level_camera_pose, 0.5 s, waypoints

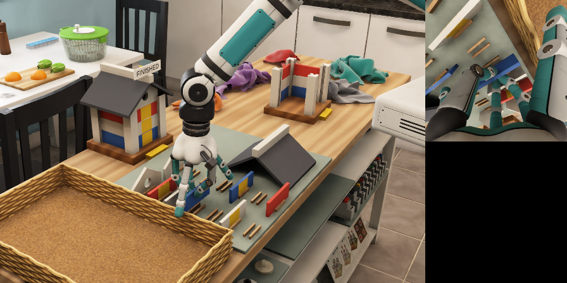R -34 628 991, -3 100 -4, -84 0 54, 4, tips 0 -9 146, 105 -34 136, 6 8 146, -6 8 146, -103 -33 137. Base. Camera 696, 1 45 89, 100 -1 0
R491657498497600496416500554004t500500500i500500500m500500500r500500500l500500500 B500500500

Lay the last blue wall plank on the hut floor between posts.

R500643513496600496426499567015t500527479i490503507m486479482r514479482l504501503
